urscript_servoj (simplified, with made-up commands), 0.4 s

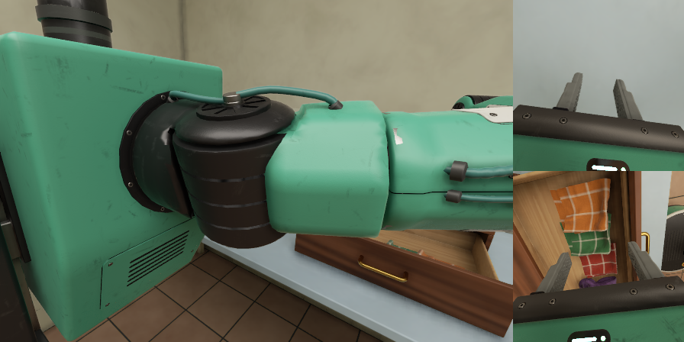R joints 105 67 -102 92 -84 91 -65, 590 -474 235, 0 1 -100, -100 1 0, 80. L joints 92 31 -97 65 94 -84 -79, 746 242 163, 1 0 -100, -91 41 -1, 45. Torso joints 635. Base. Camera -98 -380 462, 79 53 -31, 56 -83 4
right: servoj([1.8343, 1.1696, -1.7871, 1.6112, -1.4666, 1.5832, -1.1316])
right: rq_move(69)
left: servoj([1.6053, 0.5332, -1.6957, 1.1418, 1.6372, -1.4733, -1.3839])
left: rq_move(152)
set_torso([0.635])
set_base([0.000, 0.000, 0.0000])

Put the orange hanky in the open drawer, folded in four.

right: servoj([1.8591, 1.1488, -1.7634, 1.5960, -1.4493, 1.6286, -1.1233])
set_base([0.000, 0.000, -0.0003])
